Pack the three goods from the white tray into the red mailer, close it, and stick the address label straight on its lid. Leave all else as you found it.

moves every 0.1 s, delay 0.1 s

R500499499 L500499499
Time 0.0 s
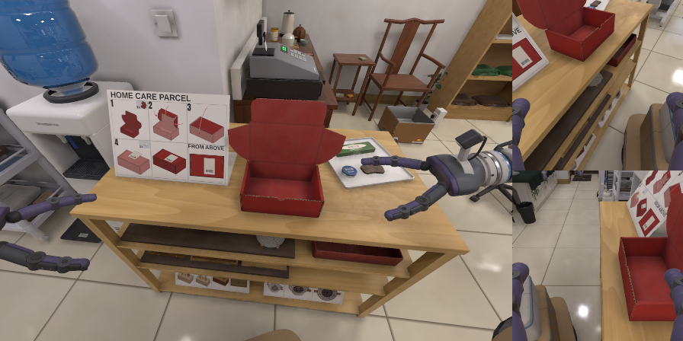C543 R558570316406534509511504599126t500426646i500574647e634559255 L421576295579547539545499411126t500575646i500426647e360557214

R500496499 L500497499
R500491499e497499504 L500491499e501494502
R500484498e496495506 L500483498e502487502
R500477498e496488506 L500477498e502482502
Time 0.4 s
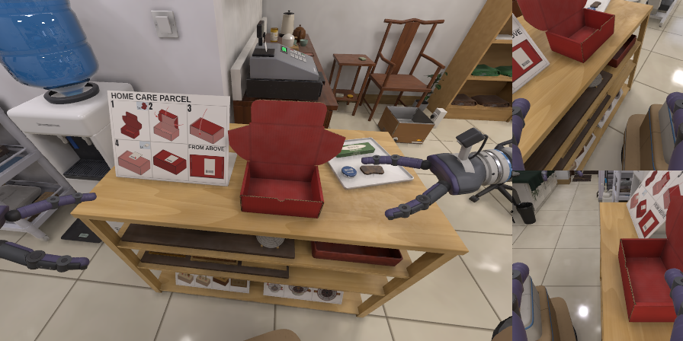C543 R558569316406534509511504599126t500426646i500574647e633561256 L421576295579547539545499411126t500575646i500426647e360558214

R500472499e497484507 L500473499e501480503
R500474499e498484506 L500475499e501481503
R500479499e498484504 L500479499e501483503
R500479499e498484503 L500479499e501483502
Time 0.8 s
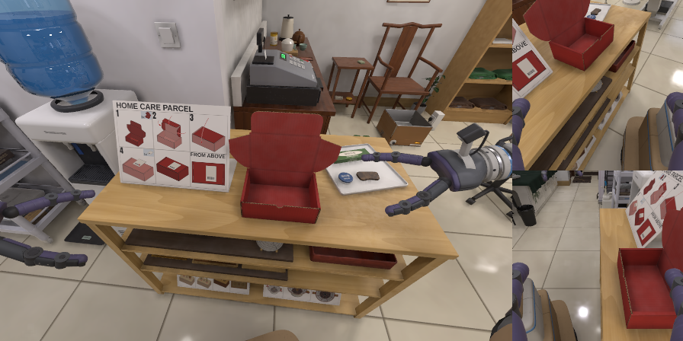C543 R558568316406534509511504599126t500426646i500574647e632564259 L421574296579547539545499411126t500575646i500426647e360559216

R500481499e498484503 L500481499e501483501
R500481499e498484503 L500481498e501483501
R500480499e498483502 L500480498e501482501
R500479498e498482502 L500480499e501482502
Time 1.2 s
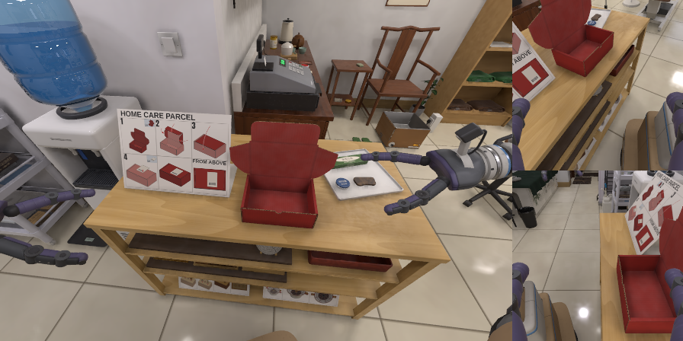C543 R557568317406534509511504599126t500426646i500574647e631566261 L420574296579547539545499411126t500575646i500426647e361559217

R500480498e498483502 L500480499e501482502
R500479499e498483504 L500479499e501482502
R500482499e497485503 L500483499e501484501
R500489499e497489502 L500490499e502488500
